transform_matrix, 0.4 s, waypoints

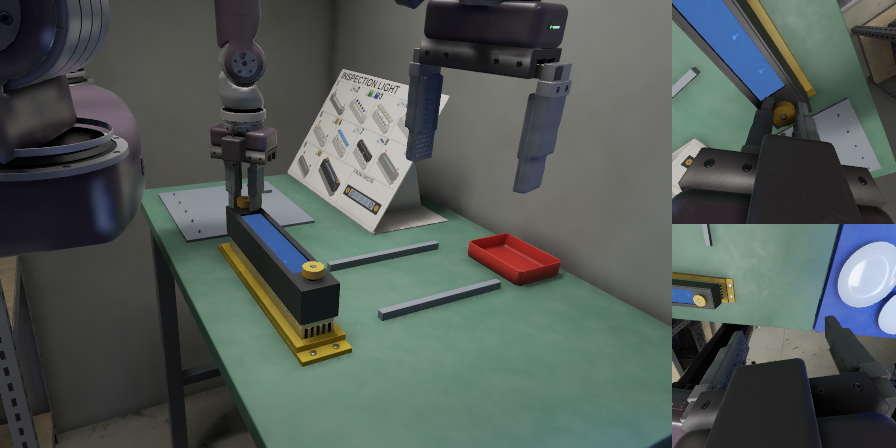R 382 -322 292, 0 1 -100, 30 -95 -1, 94. L 330 136 100, 0 0 -100, -72 70 0, 26. Base. Camera 85 -641 405, 44 81 -39, 89 -46 5
right matrix: 0.952 0.305 0.000 0.382 0.305 -0.952 0.005 -0.322 0.001 -0.005 -1.000 0.292; gripper: 0.094
left matrix: -0.699 -0.715 0.002 0.330 -0.715 0.699 0.000 0.136 -0.002 -0.001 -1.000 0.100; gripper: 0.026
base: 0.000 0.000 0.000

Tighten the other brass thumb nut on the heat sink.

right matrix: 0.952 0.305 -0.001 0.382 0.305 -0.952 0.005 -0.321 0.000 -0.005 -1.000 0.291
left matrix: -0.996 -0.089 0.002 0.330 -0.089 0.996 0.000 0.136 -0.002 0.000 -1.000 0.100; gripper: 0.000
